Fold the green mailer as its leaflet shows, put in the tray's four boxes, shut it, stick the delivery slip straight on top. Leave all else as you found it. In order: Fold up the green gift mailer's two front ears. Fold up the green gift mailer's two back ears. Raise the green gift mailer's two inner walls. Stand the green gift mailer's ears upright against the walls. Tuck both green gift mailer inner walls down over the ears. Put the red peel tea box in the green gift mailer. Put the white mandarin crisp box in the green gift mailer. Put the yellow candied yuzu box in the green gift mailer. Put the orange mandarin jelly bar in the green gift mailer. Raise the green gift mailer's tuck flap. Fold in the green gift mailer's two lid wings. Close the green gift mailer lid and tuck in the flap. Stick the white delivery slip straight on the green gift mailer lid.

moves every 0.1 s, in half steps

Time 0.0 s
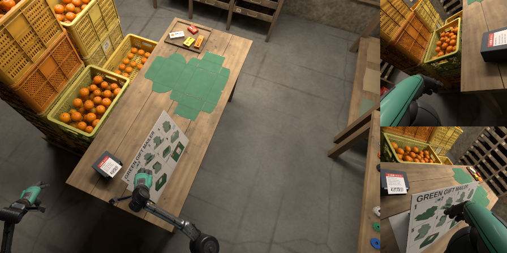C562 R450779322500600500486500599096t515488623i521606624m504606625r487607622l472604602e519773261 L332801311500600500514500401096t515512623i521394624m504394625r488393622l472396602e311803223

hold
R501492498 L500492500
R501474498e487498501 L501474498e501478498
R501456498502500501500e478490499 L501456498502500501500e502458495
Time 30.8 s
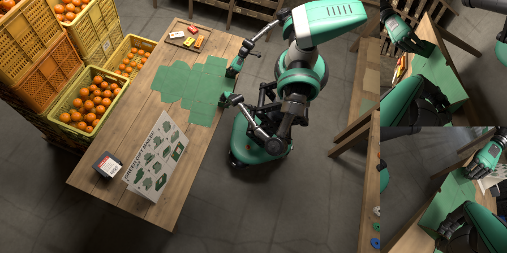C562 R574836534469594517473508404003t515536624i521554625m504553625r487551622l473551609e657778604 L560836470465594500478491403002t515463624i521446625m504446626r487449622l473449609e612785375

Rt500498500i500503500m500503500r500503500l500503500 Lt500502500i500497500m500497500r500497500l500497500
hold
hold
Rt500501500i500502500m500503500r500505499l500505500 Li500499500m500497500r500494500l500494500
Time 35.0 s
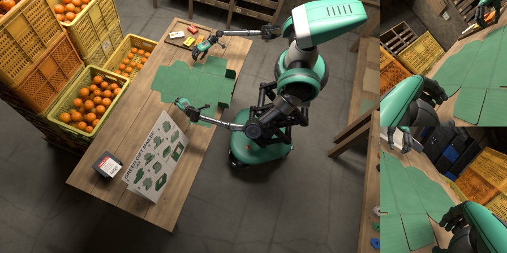C562 R516839567468593481420462453036t515521624i521573625m503573625r488573622l472575609e633794586 L492839468481593532547537420035t514478624i521428625m504428626r487427622l472425609e590797406

R500510500 L500510500
R499520497 L502520501
R499526497 L502526501
R499524497 L500524500
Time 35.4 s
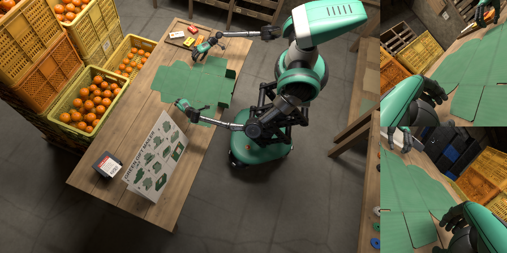C562 R516842567468593481420462453036t515521624i521573625m503573625r488573622l472575609e632795584 L492843468481593532547537420035t514478624i521428625m504428626r487427622l472425609e590798408

L500516500
R501508498
Rt501498501 Lt501502500
hold
R499508497t502497501 L499506502t501503501
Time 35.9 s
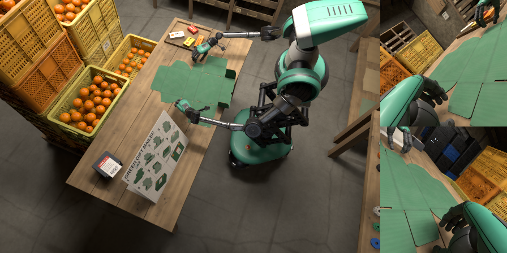C562 R516843567467593481420462453035t514523624i521573625m503573625r488573622l472575609e632796584 L492844468481593532547537420034t515477624i521428625m504428626r487427622l472425609e590798408

R497506488 L501504513t501504501
R494506475 L504504526
R492504468t502497500 L508506532
R494502469t502496500 L508506530
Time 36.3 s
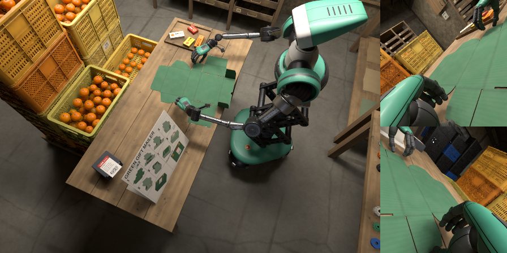C562 R515843563468593481420463453037t514521624i521573625m503573625r488573622l472575609e631796583 L493844472481593532547537420036t514479624i521428625m504428626r487427622l472425609e590798409

R496502479t503497500 L506506520
R499502488 L505504513t503501500
R499494493t507501501 L503496508t506499500
R500482491t508502501 L503486508
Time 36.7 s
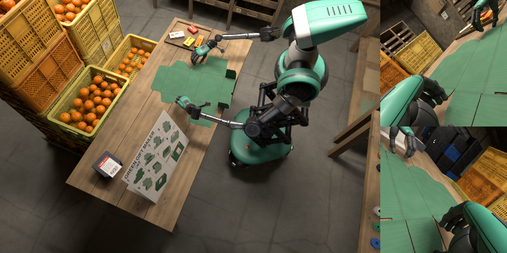C562 R514842561468593482420463452043t512515625i521573625m503573625r488573622l472575609e631796583 L493843474481593531547537420042t511484624i521428625m504428626r487427622l472425609e590798410

R498472490t508504500 L502474510t508496500
R499466488t507508500 L503466512t508493500
R497462481t508510499e499488513 L505460518t509491500
R495458476t508512499 L507460523t509489500
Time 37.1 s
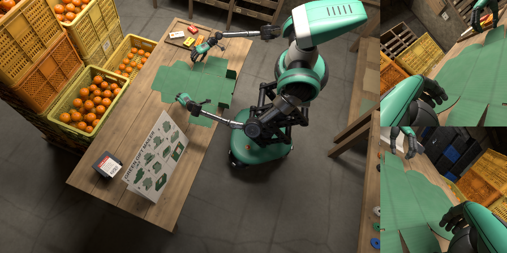C562 R514835560468593482420463452045t512513625i521573625m503573625r488573622l472575609e631794585 L494836476480593531547537420044t511487625i521428625m504428626r487427622l472425609e589798408

R492458468t509514499 L510462531t510487500
R492468468t509515499 L510470531t511486499
R499488497t510517498 L502490505t512485499
R507514529t510517498 L491514472t512485498
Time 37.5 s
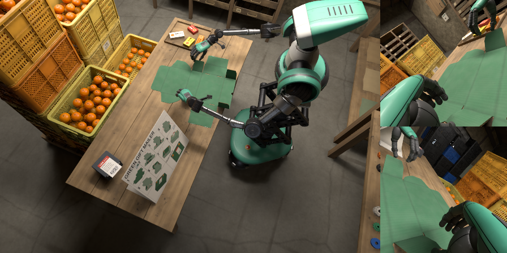C562 R514830558468593482420463452037t517521624i521573625m504573625r488573622l472575609e631792587 L495831477481593531547536420037t516479625i521428625m504428626r487427622l472425609e589796407

R510536546t508514498 L487536455t510487498
R508546545t504508498 L488546457
R507554529t501503499 L493554473t502496499
R505554513t495494501 L499556487t495505501
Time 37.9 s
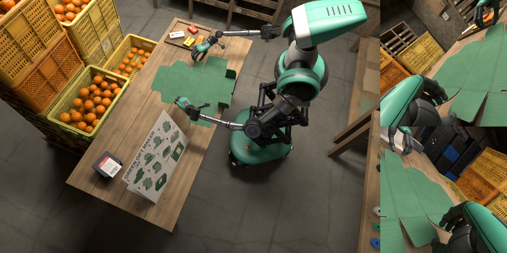C562 R515840566468593481420462453027t522531623i521573625m504573625r488573622l472575609e632794586 L492841470481593532547537420027t523469623i521428625m504428626r487427622l472425609e589797407

R504536502t493491502 L502536496t493508501
Rt494491502 Lt493509501
R500500500 L498500499t496506501
Lt498503500
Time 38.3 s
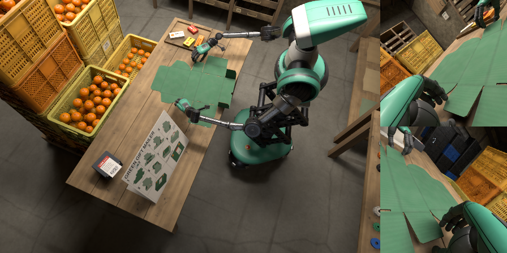C562 R516843566468593481420462453036t515521625i521573625m504573625r488573622l472575609e632796584 L492844470481593532547537420035t516478624i521428625m504428626r487427622l472425609e590798409

hold
R500496500 L501498498t499502500
R500472500 L501490494
R503448497 L502484490
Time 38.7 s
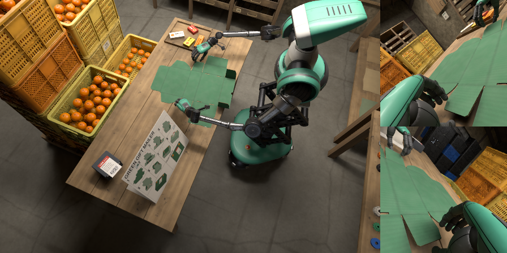C562 R516839566468593481420462453037t515521625i521573625m504573625r488573622l472575609e633795585 L492843469481593532547537420037t515479624i521428625m504428626r487427622l472425609e590798408

R520446485500496500500 L501498492t500500501
R543462469500492500500 L501518498t500499500
R562480456499488502500 L499518502t500499500
R573490450497486501500
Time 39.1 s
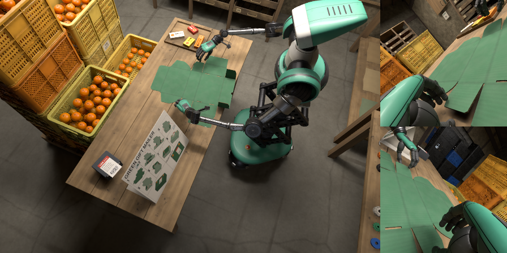C562 R526832559468592479424462448037t515521625i521573625m504573625r488573622l472575609e640793590 L492844468481593532547537420035t515478624i521428625m504428626r487427622l472425609e590798408

R577496447497484501500 L502508501
R574498443498484499500e552488521 Lt500502500
R563502438502488495500
R548506434508494488500
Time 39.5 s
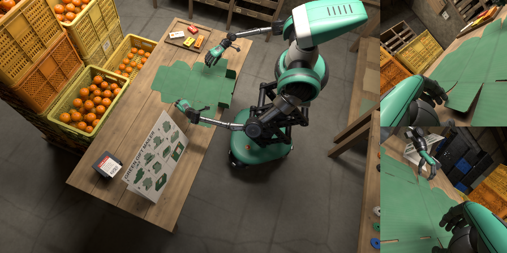C562 R540832546472593478428464441037t515521625i521573625m504573625r488573622l472575609e651791594 L492844468481593532547537420034t515477624i521428625m504428626r487427622l472425609e590798408

R529512425514500480500 Lt500503501
R514516421518504475500 Lt500504501
R506520419521506472500
R504522423521508472500
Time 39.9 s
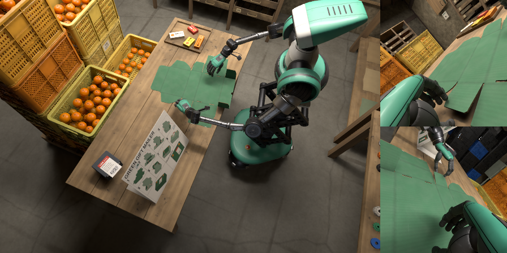C562 R544837530489599491422486439037t515521625i521573625m504573625r488573622l472575609e644795590 L492844468481593532547537420035t515477624i521428625m504428626r487427622l472425609e590798408

R503528435519508478500 Lt500504501
R502536452515506482500
R501542474 Lt500505501
R501540492
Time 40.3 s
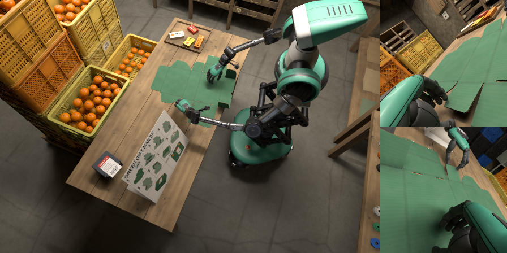C562 R545844522500600500419500442037t515521625i521573625m504573625r488573622l472575609e636799581 L492844468481593532547537420035t515477624i521428625m504428626r487427622l472425609e590798408

R502526501500500500500
Lt499506501
Lt500506501
hold
R500510500 L501508503t500506501
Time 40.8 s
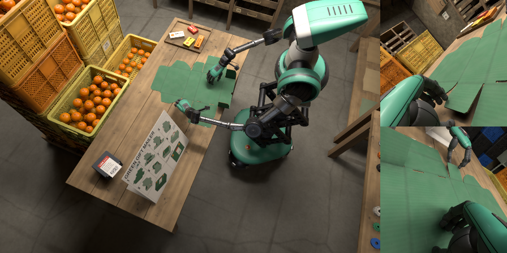C562 R545845522500600500419500442037t515521625i521573625m504573625r488573622l472575609e637800581 L492844468481593532547537420035t515478624i521428625m504428626r487427622l472425609e590798408

R500516500 L504508511
R499520502t500500499 L506506520
R501522503 L507506527t502505500
Rt501502500 L505506528
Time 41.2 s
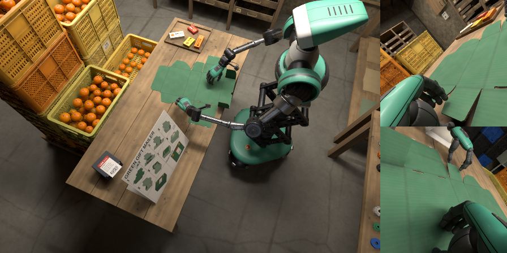C562 R545846522499600500419500442038t514519624i521572625m504572625r488573622l472575609e636800580 L494843472481593532547537420039t512482625i521428625m504428626r487427622l472425609e590798409

Rt501502500 L504506520t504503500
Rt501507500i500498500m501499500 Lt504501500
Rt502513498i500495499m501497499 L500496504t504500500
Rt502517497i500493499m500496499 L499484506t504499500
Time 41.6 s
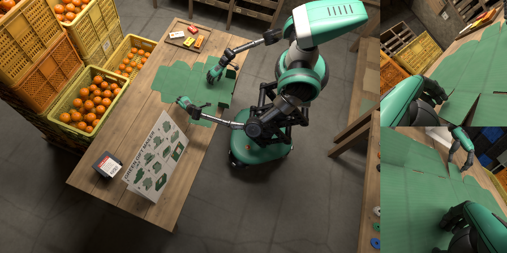C562 R545846522500600500419500442036t514520624i521571625m504571624r488573622l472575609e636800581 L494843473481593532547537420040t516483625i521428625m504428626r487427622l472425609e590799409

Rt502516497 L499476508t501498500
Rt501513498m500499500 L499472508t500497500
Rt500501500i500499500m500501500 L500468511t500497500
Rt499488503i500507502m500505502 L503462517t500497500
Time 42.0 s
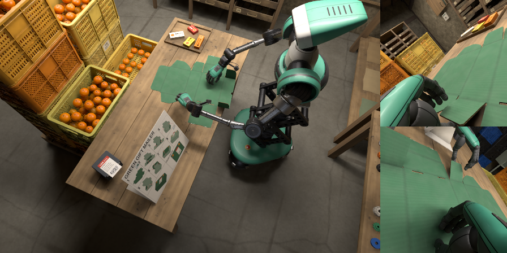C562 R545846521499600499419498442019t516533622i521566624m504568624r488573622l472575609e637800580 L494836475481593532547537420038t516481625i521428625m504428626r487427622l472425609e590798408

Rt499486503i500509502m500506502 L506462525t499497500e493492490
Rt499483503i500510502m500506502 L505468524
Rt499483503i500511502m500506502 L495488496
Rt499482503i500510502m500506502 L488508464
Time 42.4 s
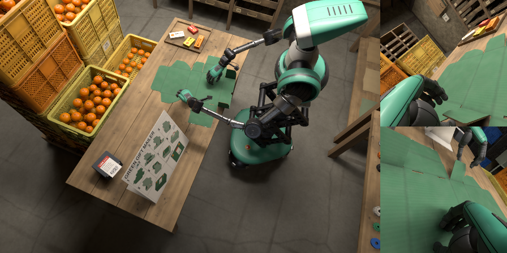C562 R545846522499600499419498442029t516527623i521571625m504572625r488573622l472575609e637800581 L495832476481593532547537420036t515479625i521428625m504428626r487427622l472425609e589797406

Rt498482503i500509502 L487528452t500498500
Rt498483502 L489542460t500499500
Rt499484501 L494554475t500501500
L497554492
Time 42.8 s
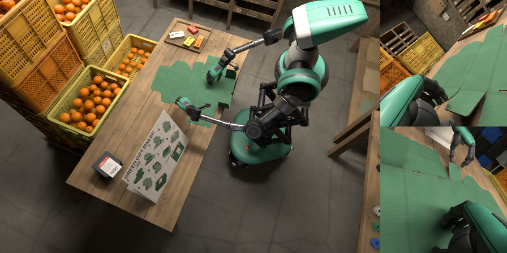C562 R545845521499600500419499442041t515520625i521576626m504575626r488573622l472575609e636800580 L493841469481593532547537420036t515478625i521428625m504428626r487427622l472425609e590797406

Ri501502500m500501500 L498536499
Rm499500500 L497514501
Ri500501500
Rt499494501i500500499m500499500
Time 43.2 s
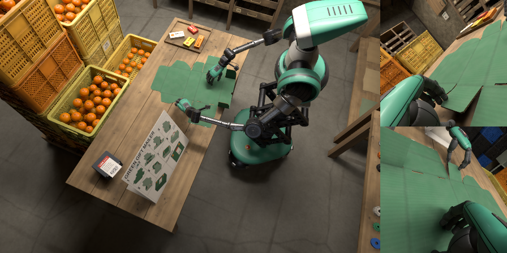C562 R545845521499600500419499442046t515515625i521576626m503575626r488573622l472575609e636800580 L493844469481593532547537420036t515479625i521428625m504428626r487427622l472425609e590798408

Rt499496501i500499500
Rt499497501m500498500
Rt499498500i500497500m500498499
Rt500499500m500498499 L497502503
Rt500501499i500496499
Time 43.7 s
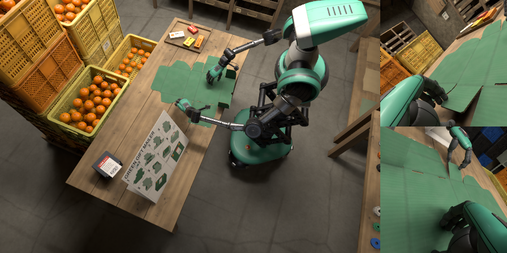C562 R545845521500600500419500442044t515515625i521575626m504573625r488573622l472575609e636800580 L493844469481593532547537420036t515479625i521428625m504428626r487427622l472425609e590798408

Rt500502500 L497500501
Rt500503500i500495499
Rt500504500
R504506506t500504500i500497500
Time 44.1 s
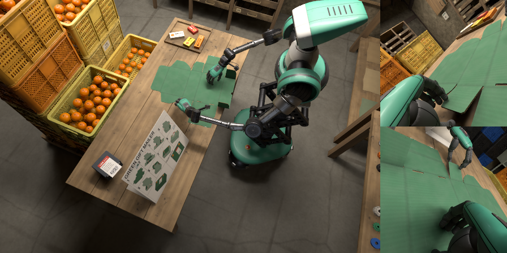C562 R545845522500600500419500442041t515517624i521572625m504573625r488573622l472575609e636800580 L493843469481593532547537420036t515479625i521428625m504428626r487427622l472425609e590798408

R502480505t500505500
R500458515496498505500t500504500
R499448532490496513500t500502500i500501500
R500462553485496519500i500502500 Lt499500500
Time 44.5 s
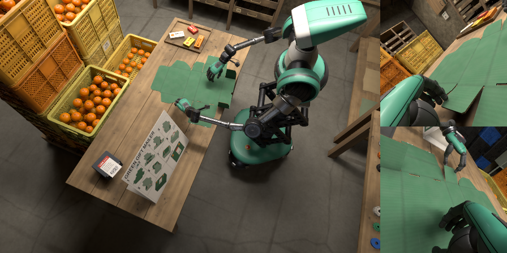C562 R545839525497600497420496441035t515521624i521570625m504573625r488573622l472575609e638798584 L492844469481593532547537420036t516479625i521428625m504428626r487427622l472425609e590798408

R499474570480494524500
R497480580480492526500
R495482583479492528500
R486486579480496524500
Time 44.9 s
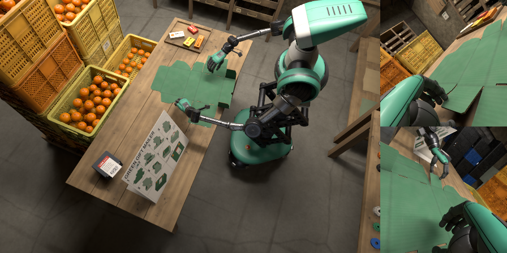C562 R544833540478596482426472439036t515521625i521572625m504573625r488573622l472575609e650791595 L493844470481593532547537420036t515479625i521428625m504428626r487427622l472425609e590798408

R471490575485502518500
R452496566491506509500
R436502559498510504500
R425504554500514500500
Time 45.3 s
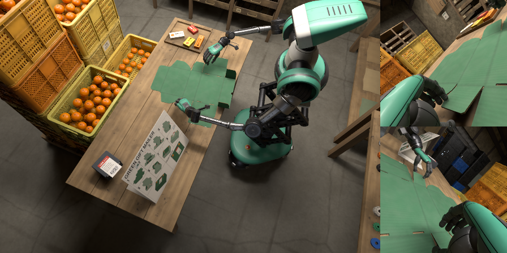C562 R534832554469592477427461444036t515521625i521572625m504573625r488573622l472575609e648791595 L493844470481593532547537420036t515479625i521428625m504428626r487427622l472425609e590798408

R423506553503516499500
R431510550503514499500
R442518542503512499500
R462536527501508498500
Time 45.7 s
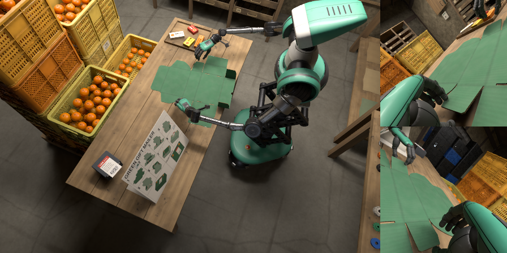C562 R520834565468593480421462451036t515521625i521572625m504573625r488573622l472575609e637792590 L493844470481593532547537420036t515479625i521427625m504428626r487427622l472425609e590798408

R483554512
R497550503502502501500
R500526500
hold
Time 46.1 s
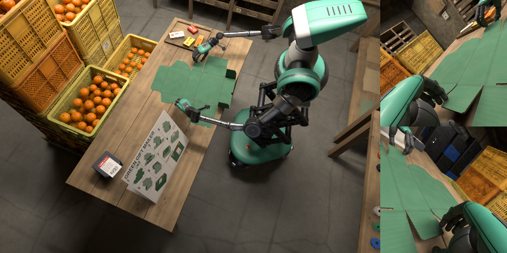C562 R517843567468593481420463453036t515521625i521572625m504573625r488573622l472575609e634795586 L493844469481593532547537420036t515479625i521427625m504428626r487427622l472425609e590798408

hold
hold
hold
R494500475 L506500525
R489496451 L512496547
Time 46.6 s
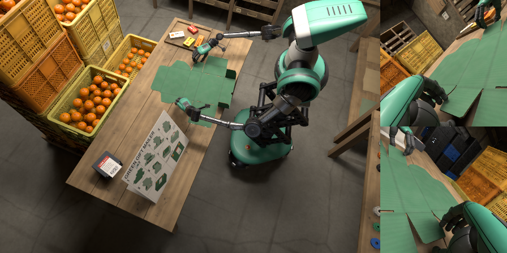C562 R517843565468593481420463453036t515521625i521572625m504573625r488573622l472575609e633795586 L493844471481593532547537420036t515479625i521428625m504428626r487427622l472425609e590798409

R487478446 L514480552500502500500
R489460456 L511460544
R489450456 L511450544t501499500
R488452453t502501500 L513452545
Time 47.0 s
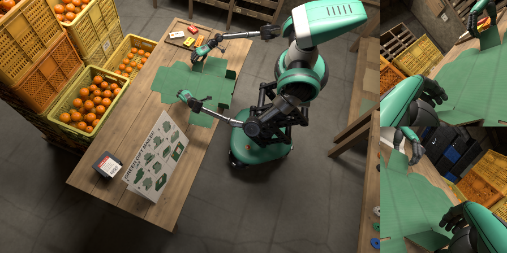C562 R514835554468593482420463453037t514521624i521572625m504573625r488573622l472575609e631794585 L496836482481593532547537420037t514479625i521427625m504428626r487427622l472425609e589798410

R486460448497500501500 L514460552t502499500
R486472443 L516472558
R486488439t502501499 L516486562
R485502436 L515500564t502498499
